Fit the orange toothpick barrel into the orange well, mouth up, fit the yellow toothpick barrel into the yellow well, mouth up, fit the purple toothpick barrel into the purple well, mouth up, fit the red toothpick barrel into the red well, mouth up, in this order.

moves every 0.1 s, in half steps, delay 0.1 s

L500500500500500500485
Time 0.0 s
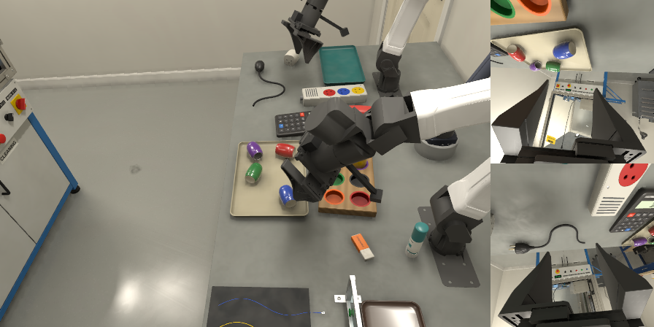C544 R529650520452586481522491403075 L514648382439570537449501414075

L509502507
L522502520500502500500
L548504543500516503500
L572506570503536505500
L591512588507554508500
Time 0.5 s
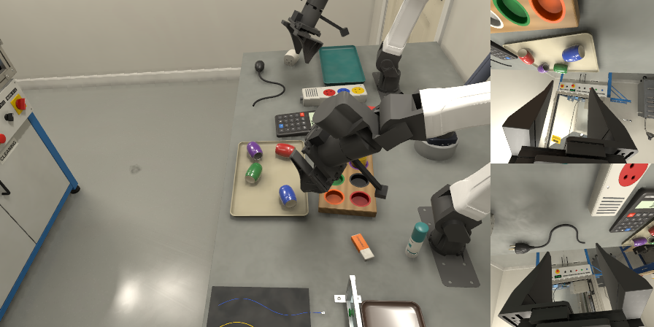C544 R529650520452586481522491403075 L524649392444568547436501423060

L603516599509568507500
L607518603509574507500
L606516602509574507500
L602520596509570505500
L598524593509562502500
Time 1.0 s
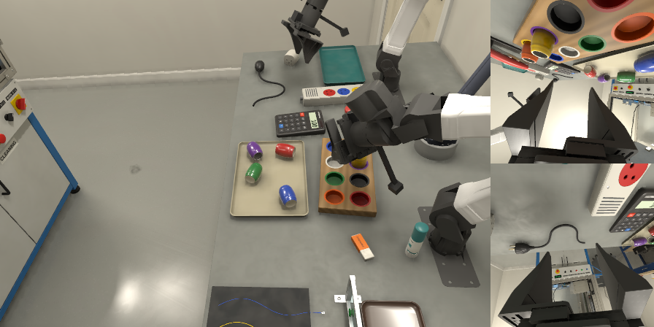C544 R529650520452586481522491403075 L546652415475561575406501467060

L577526574506542499500
L549524551503522500500
L528518530500508500500
hold
hold
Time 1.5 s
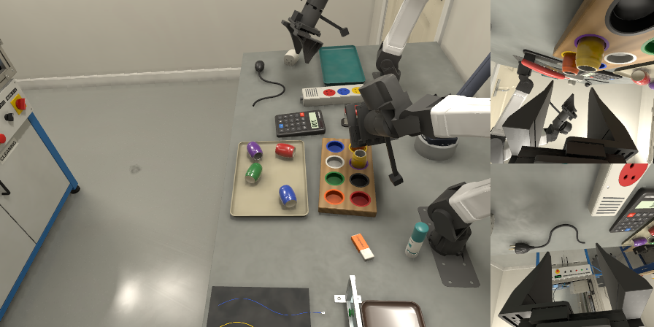C544 R529650520452586481522491403075 L557655426489559580401501486060

hold
L501518511500498500500
L504530524502498501500
L504546534503498500500
L502552540503498500491
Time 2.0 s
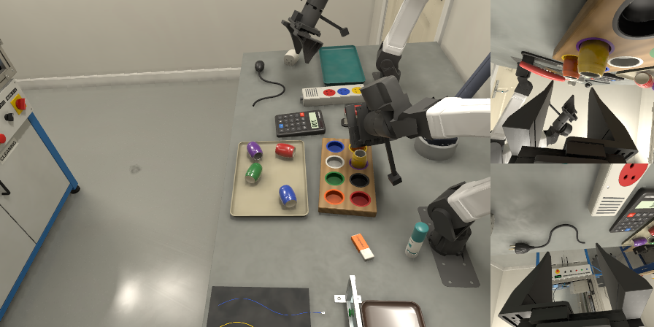C544 R529650520452586481522491403075 L558660430488558581401500486060

L501548534
L500536523
L500520510
L502512504
hold
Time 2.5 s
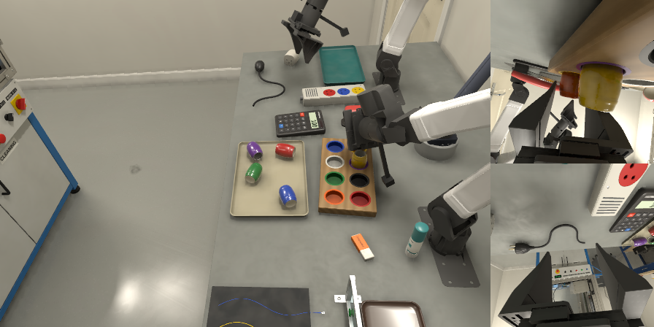C544 R529650520452586481522491403075 L557666436488557581401500485051

hold
L502508497498500499479
hold
hold
hold
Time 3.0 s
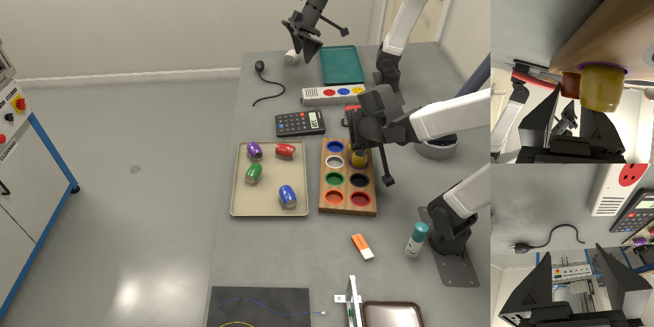C544 R529650520452586481522491403075 L557666436488557581401500485037

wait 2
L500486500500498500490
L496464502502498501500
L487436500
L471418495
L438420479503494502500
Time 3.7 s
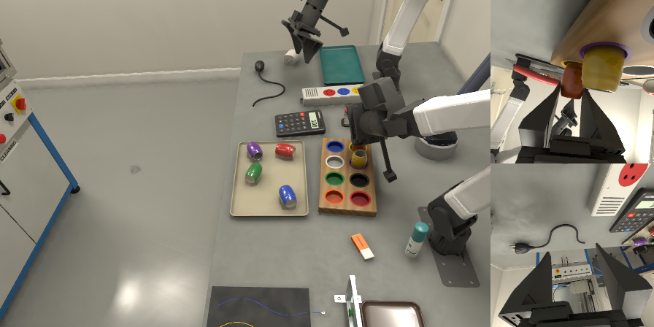C544 R529650520452586481522491403075 L555658434488558581401501485037

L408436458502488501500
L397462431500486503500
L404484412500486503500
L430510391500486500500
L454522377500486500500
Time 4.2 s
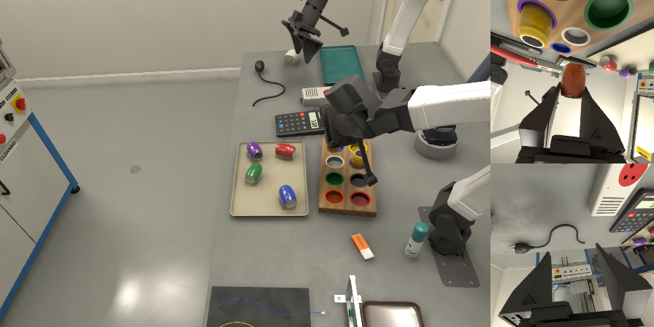C544 R529650520452586481522491403075 L533652413476558578404500471037

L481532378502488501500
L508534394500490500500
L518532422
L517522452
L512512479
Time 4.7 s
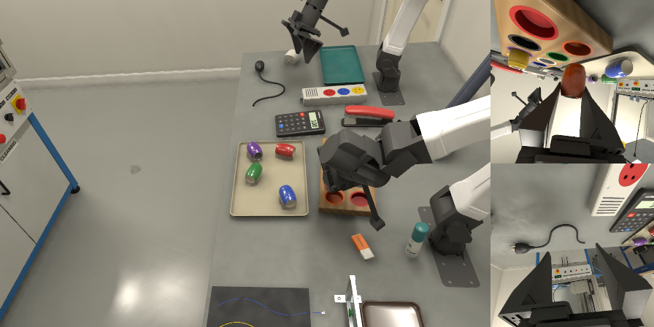C544 R529650520452586481522491403075 L533659393471559576406499465037

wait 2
L506500502
hold
L503502502494500498500
L502506504485502493500
L501512506473502489500
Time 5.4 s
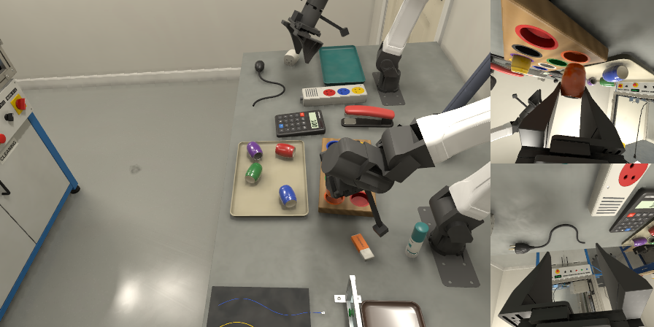C544 R529650520452586481522491403075 L534661392473563573406500465037

L498516509469500488500
L499524507476500491500
L500528503488500496500
L499526502496500499500
L500526503
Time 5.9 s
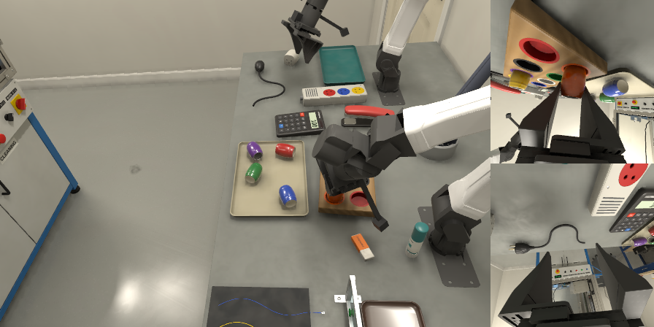C544 R529650520452586481522491403075 L534666393478575562406500466037

L503520502
hold
hold
L500500500500500500500
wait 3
L500500500500500500517
hold
hold
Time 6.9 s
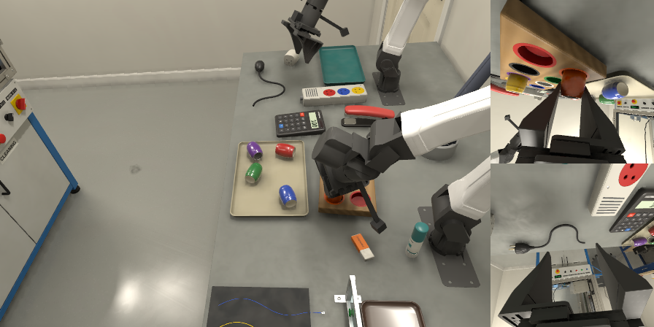C544 R529650520452586481522491403075 L534667394477575562406499466048

hold
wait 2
L499486494
L500470487502500501506
L500452490
L502442501505500507500
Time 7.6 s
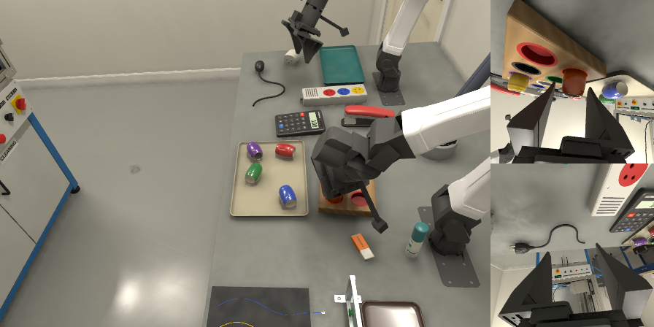C544 R529650520452586481522491403075 L534665392477575562406500466060

L505444539509500507500
L513454574515500507500
L540468595521500506500
L565480589524498509500
L590498564522500507500
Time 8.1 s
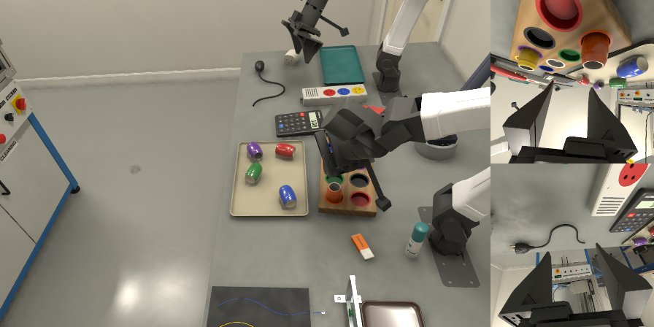C544 R529650520452586481522491403075 L539654406473566570406499466060

L594510536519500505500
L574516516513498503500
L546514506506498502500
L523510503
hold
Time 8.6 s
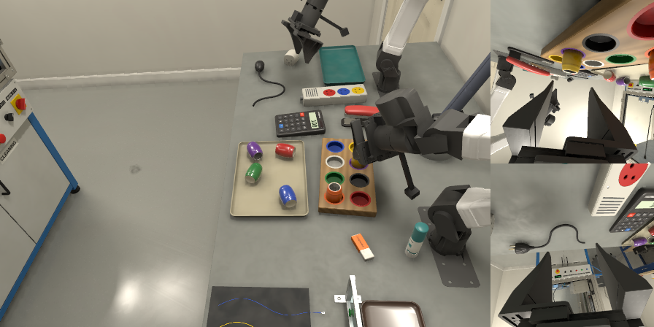C544 R529650520452586481522491403075 L556655413471557577406499465060

hold
hold
L499516507
L498530516500498497500
L493544525498498496500
L490546533500498497491
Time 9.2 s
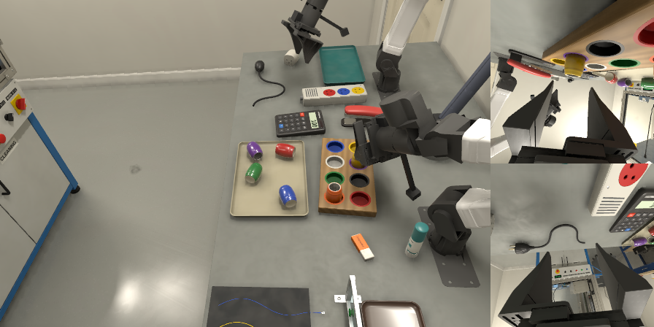C544 R529650520452586481522491403075 L556659415471557577406500465060

L490544528
L494536521498500499500
L497520510
hold
hold
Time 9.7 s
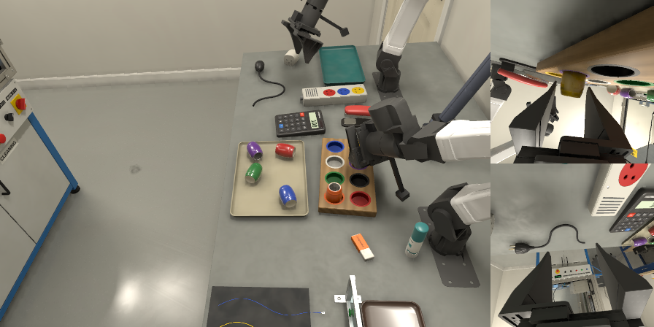C544 R529650520452586481522491403075 L554666421471558577406500465051

hold
hold
L503508500498498499480
hold
L501506498
L501506498
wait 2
L500484500500500500490
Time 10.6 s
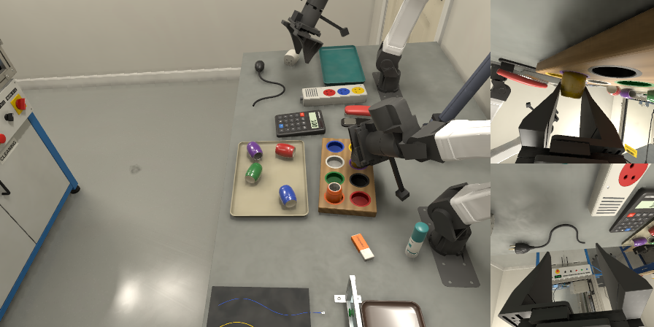C544 R529650520452586481522491403075 L554666421471558576406500465036

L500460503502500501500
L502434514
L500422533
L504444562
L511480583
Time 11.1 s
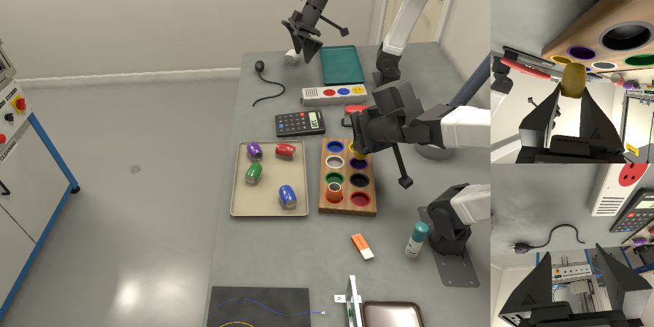C544 R529650520452586481522491403075 L555655426471558576406499465036

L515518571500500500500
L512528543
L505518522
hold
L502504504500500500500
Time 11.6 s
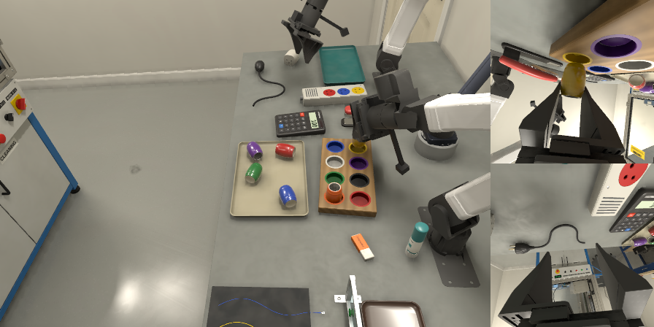C544 R529650520452586481522491403075 L557659435471558576406499465036

hold
hold
L499502502494498498500
L499504504485498493500
L499506507475500490500
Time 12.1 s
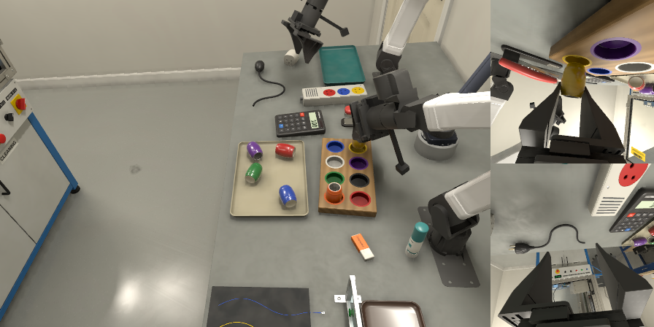C544 R529650520452586481522491403075 L558661435473565571406499465036

L497508510470500489500
L495514509478500493500
L498520506488498496500
L500524503
L499524502497500500500
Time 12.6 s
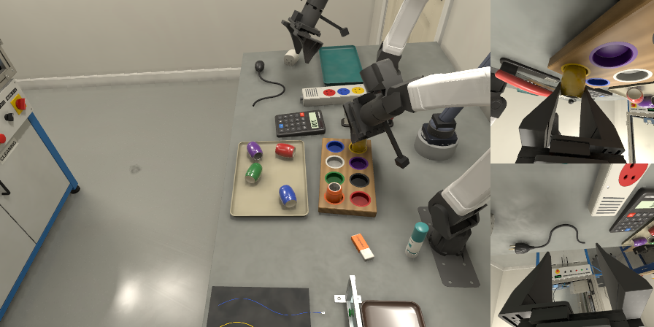C544 R529650520452586481522491403075 L557665436477575562406500465036

L500518500
hold
hold
hold
L501512496497500500518
hold
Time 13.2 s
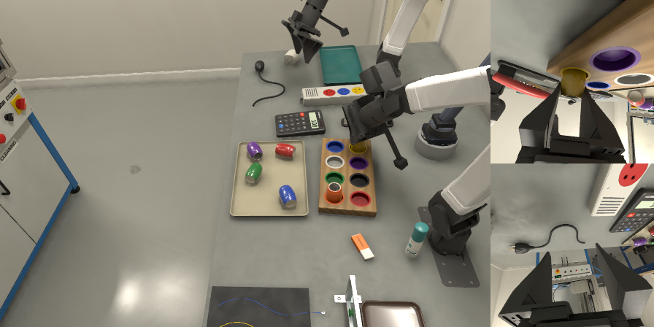C544 R529650520452586481522491403075 L557666436476575562406499465047

hold
L501508498
hold
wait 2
L501484496500500500500
L502462491502500501506
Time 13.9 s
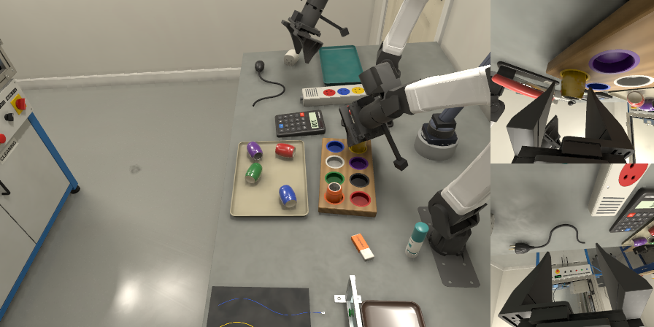C544 R529650520452586481522491403075 L557666436476575561406499465054

L495438481
L477426474
L439434474502500501500
L402456482500498500500
L375478488498498499500
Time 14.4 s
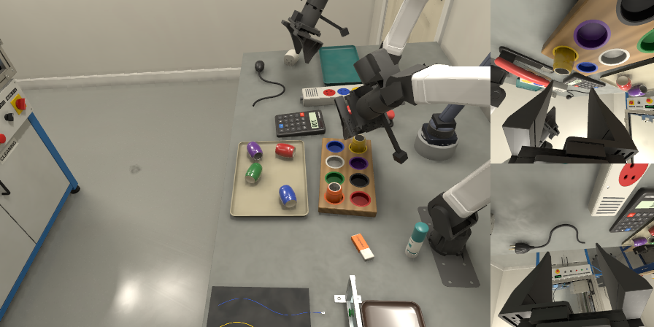C544 R529650520452586481522491403075 L547654430476575561407499464060

L364494495
L360508499497500500500
L362516503497498500500
L361522505
L363526509497498498500
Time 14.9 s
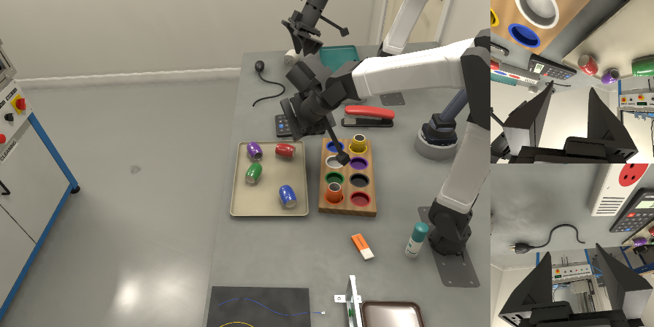C544 R529650520452586481522491403075 L514655431474575560407498463060

L372532511497498498500
L387534510
L420532508
L451528507498500499500
L476520504
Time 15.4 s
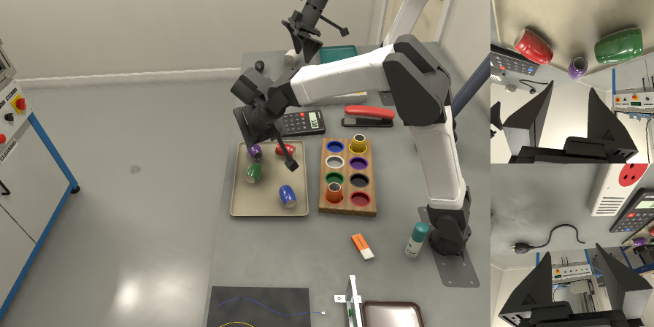C544 R529650520452586481522491403075 L490661433473576559408498462060

hold
L493504502
hold
L495506503
L496516512500502500500
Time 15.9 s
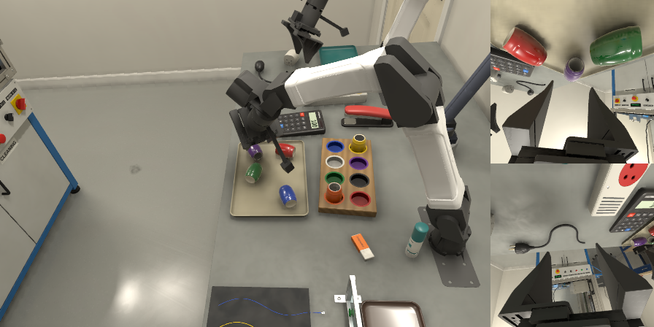C544 R529650520452586481522491403075 L489662434474576559408498462060

L495530522
L493546528500502500500
L494558533500502500491
L493556528
L495544519
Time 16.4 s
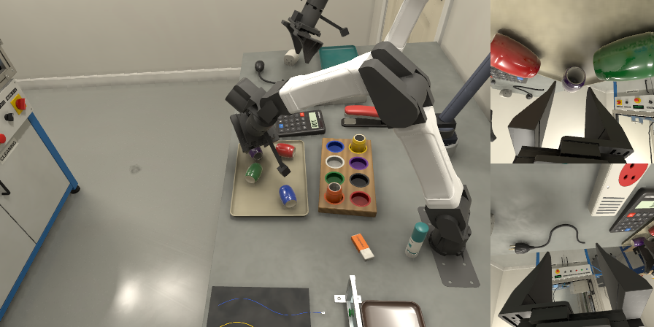C544 R529650520452586481522491403075 L488671439474576560407498463051

L498528509498498499500
hold
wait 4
L502512497
L502510494500500500481
L504510495
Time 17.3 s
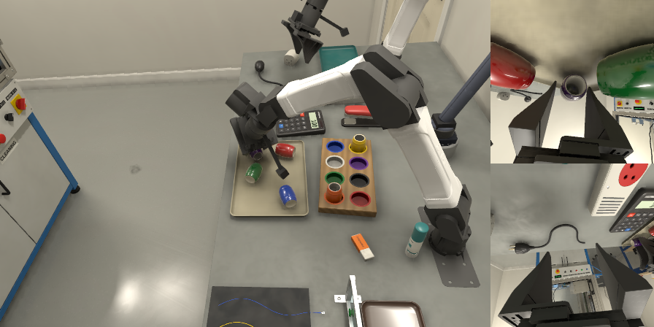C544 R529650520452586481522491403075 L487673440474576560407497462051

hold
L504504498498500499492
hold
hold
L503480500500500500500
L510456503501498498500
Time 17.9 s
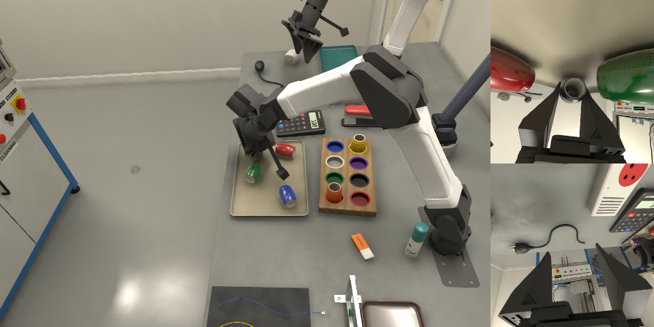C544 R529650520452586481522491403075 L487673440474576560407497463037

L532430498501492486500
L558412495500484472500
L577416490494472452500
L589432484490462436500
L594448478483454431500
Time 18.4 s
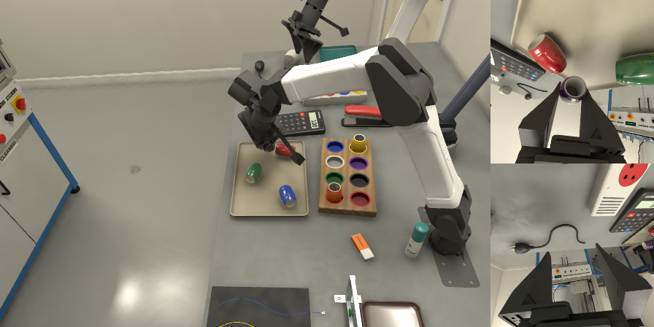C544 R529650520452586481522491403075 L500662437488584552416520449037

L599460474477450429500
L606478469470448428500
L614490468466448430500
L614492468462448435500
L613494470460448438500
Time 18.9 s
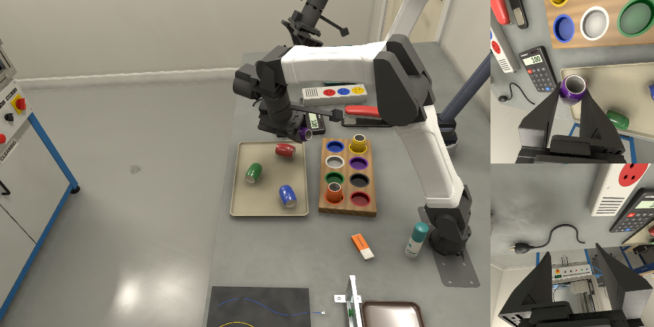C544 R529650520452586481522491403075 L525655429521592534465540415037

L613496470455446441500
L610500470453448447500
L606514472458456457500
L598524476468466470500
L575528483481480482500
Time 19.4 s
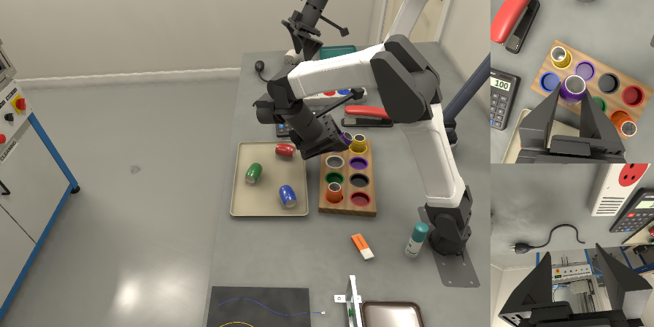C544 R529650520452586481522491403075 L551659421551585515516508402037

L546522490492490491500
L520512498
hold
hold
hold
